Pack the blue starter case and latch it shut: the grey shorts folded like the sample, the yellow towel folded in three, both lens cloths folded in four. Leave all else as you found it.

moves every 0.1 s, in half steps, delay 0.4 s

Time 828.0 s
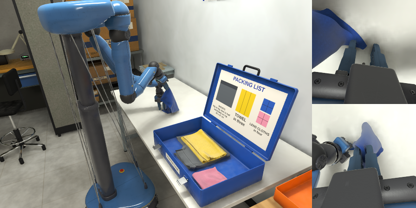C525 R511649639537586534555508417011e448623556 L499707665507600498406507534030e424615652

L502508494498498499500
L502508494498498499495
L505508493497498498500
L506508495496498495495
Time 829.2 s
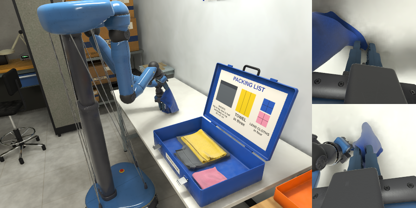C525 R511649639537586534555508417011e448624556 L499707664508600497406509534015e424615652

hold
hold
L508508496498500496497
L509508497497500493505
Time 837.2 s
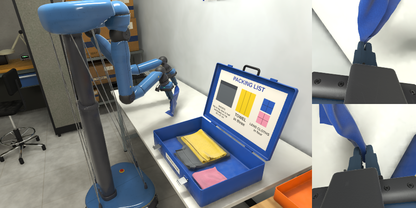C525 R519663619529595512582482445011e447624556 L533660682544590498415542533002e432610659

R528536497500506507500 L511516498
R526536498500506507500 L513514499
R521532497498504506500 L510512500
R518528498499504504500 L507510500
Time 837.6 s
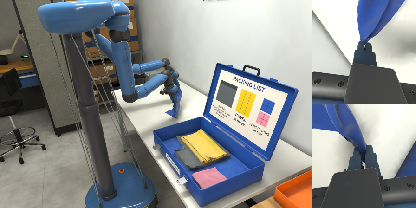C525 R526671618525596510581485443011e452623559 L537664682543590498415542533002e435608660

R513520499501504503500
R507512500 L501502498
R503504499
R501500498500500500500
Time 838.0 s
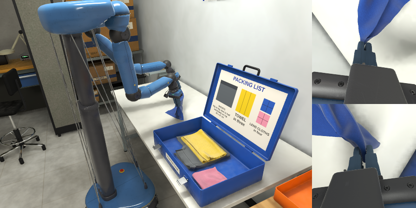C525 R531679618520598509579489439011e456623563 L540667682544590498415542533002e438606660

hold
hold
hold
R502506501
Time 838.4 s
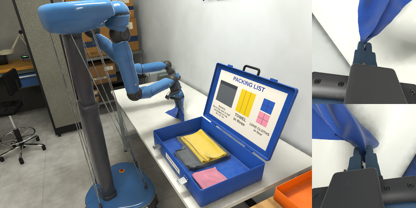C525 R532680618520598509578490439011e457623563 L540668681544590498415542533002e438606660

R506514502
R512526501
R517532500500500500511
R519530501
R518518502500500500521
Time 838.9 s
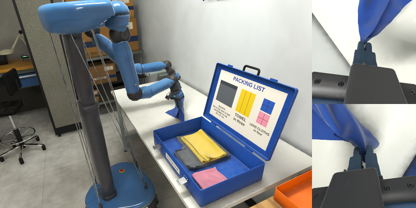C525 R533682618520598509578490439011e458623564 L540668681544590498415542533002e438606660

R507488504499502502500
R495460511499504502500
R478456521499506504500
R463468530497508508500
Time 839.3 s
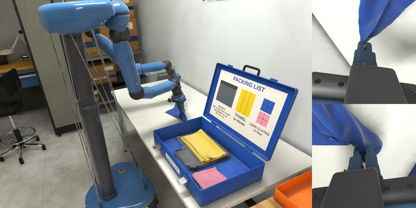C525 R537688618519598508578490439019e461622566 L540668682544590498415542533002e438606660

R451478539496510509500
R447484546496510509500
R450490548498510511500
R456498547499510509500
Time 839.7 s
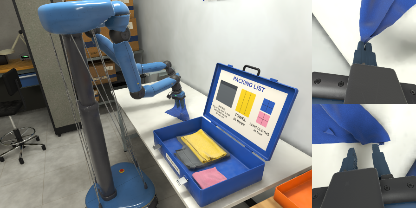C525 R532680622516598506576492435032e461622567 L540668681544590498415542533002e438606660

R459508550497508508500
R460516552497506508500
R462522556500506507500
R463528555498508506500
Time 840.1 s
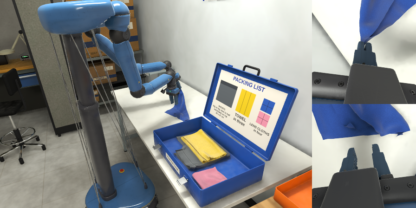C525 R523678632510599503571495430032e462621570 L540668682544590498415542533002e438606660

R466532550498508506500
R472536541500506507500
R482540526500506507500
R491542513499506504500
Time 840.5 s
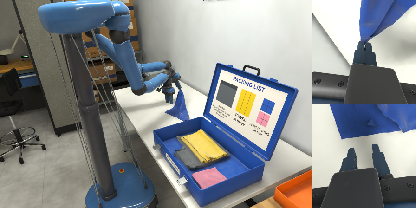C525 R514682643505600501568497426032e463620577 L540668681544590498415542533002e438606660

R497544505
R497542501
R498532499
R500520500
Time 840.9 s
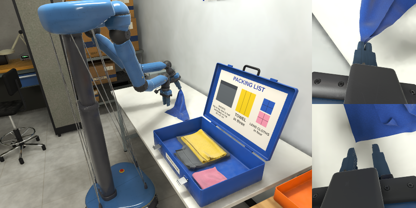C525 R508692651501600499563499423032e466617585 L540668682544590498415542533002e438606660

hold
hold
hold
hold
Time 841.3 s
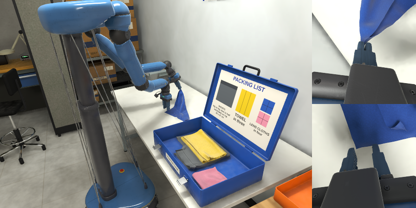C525 R508699651500600499563499422032e467616587 L540668681544590498415542533002e438606660

R499502502
R498506503
R497512505
R497516508
R497520508
R497524508
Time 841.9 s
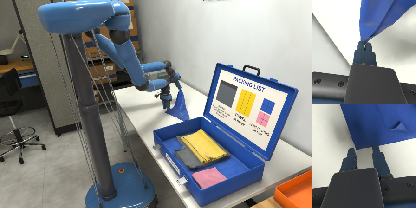C525 R508700652500600499563499422032e468616588 L540668681544590498415542533002e438606660

R498524503
R500518500
R500512500
R500508500
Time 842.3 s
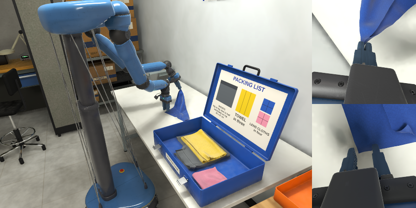C525 R507704653500600499563499422032e469614591 L540668682544590498415542533002e438606660

R498508499500500500496
hold
R499508497502500501492
R501508496
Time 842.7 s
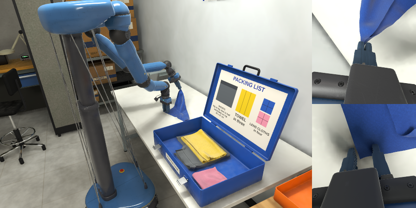C525 R507707654501600499563499422032e470613593 L540668681544590498415542533002e438606660

R502510494499500502496 L502500501
R502510494
R502510494502498501496
R503508492
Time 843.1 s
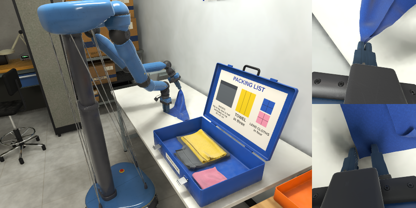C525 R508707654501600500563499422024e470613592 L540668681544590498415542533002e438606660

hold
hold
R499510494
hold
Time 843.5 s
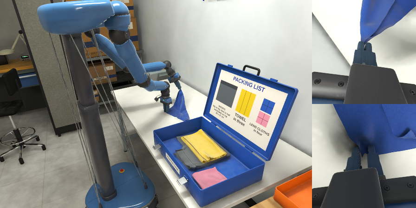C525 R508707653501600500564499423016e470613592 L540668681544590498415542533002e438606660

hold
R500510493499500502496
R501510491499500502493
R503510492
R501510491500500500492
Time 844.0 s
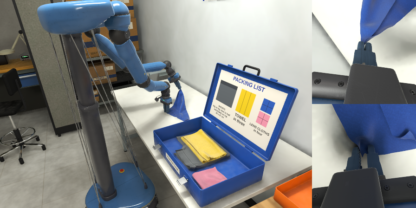C525 R508707653501600500564500423016e470613592 L540668682544590498415542533002e438606660

R501510491
R501510491499500502495
R501510491
R501510491
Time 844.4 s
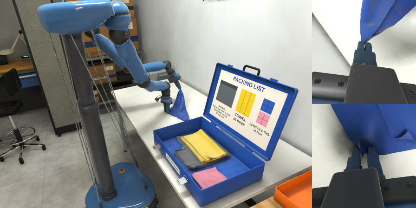C525 R509707652500600500564499423011e471613592 L540668681544590498415542533002e438606660

hold
R501510491
hold
hold
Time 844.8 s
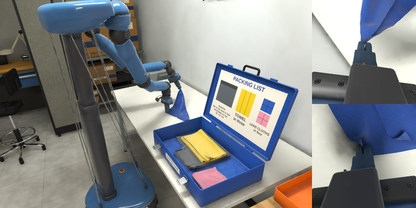C525 R509707652500600500564500423002e471614591 L540668682544590498415542533002e438606660

hold
hold
hold
R500504490498500499500 L501498498
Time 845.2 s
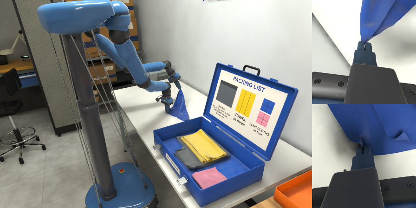C525 R510707651500600500564500423002e471614591 L540668681544590498415542533002e438606660

R500498486498498499500 L501494498
R501486481498496496500 L501490496
R501474477499494494500 L500486493
R501464474497492493500 L498480492501498498500
R501458470498490492500 L498478492
R504456469498490492500 L500478490
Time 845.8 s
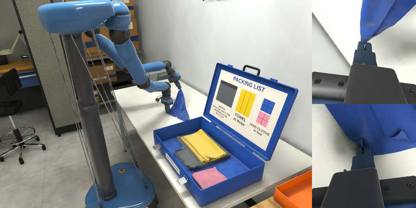C525 R510707649501600499565499424002e469616588 L540667681544590498415542533002e438606660

R504456469496490492500 L501480491
R505458472496490492500 L501480491
R505458472497490493500 L501480491
R506456470498490492500 L500480493
